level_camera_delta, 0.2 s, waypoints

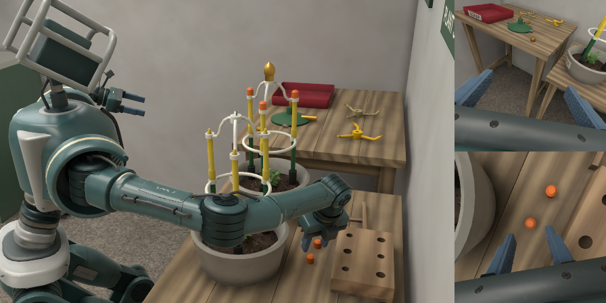R 199 703 933, -11 94 32, 95 0 32, 45. L -328 511 1515, 92 35 18, 16 9 -98, 110. Base. Camera 776, -2 42 91, 100 4 0

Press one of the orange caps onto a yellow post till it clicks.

R498514505500500500496 B500500500
